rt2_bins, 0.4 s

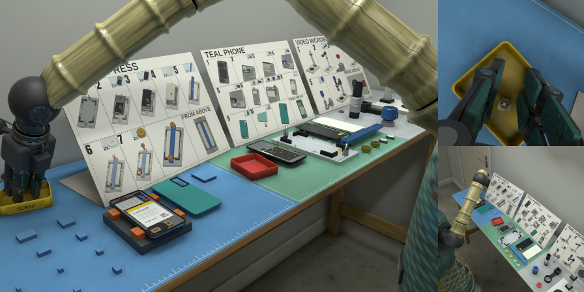R 925 51 884, 45 -5 -89, -11 -99 0, 26. Base. Camera 250 504 1262, 40 -84 -37, -90 -43 0

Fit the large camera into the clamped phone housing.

0 128 128 130 128 128 128 195 128 128 128
